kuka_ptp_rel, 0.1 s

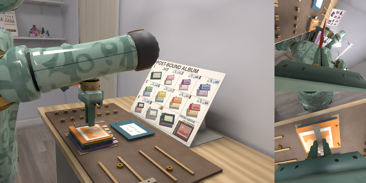R joints 116 14 -104 114 -110 91 -109, 397 -8 80, 0 -1 -100, 0 100 -1, 17. L joints 55 78 -37 94 -60 113 -18, 422 320 220, -20 -95 -25, 19 -29 94, 1. Torso joints 219. Camera 111 -741 401, 53 81 -25, 84 -54 5

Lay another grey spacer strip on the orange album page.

R: PTP_REL {A1 -0.02, A2 -0.98, A3 0.18, A4 -0.87, A5 0.19, A6 0.11, A7 0.05}
R: GRIP(0.0)
L: GRIP(0.0)
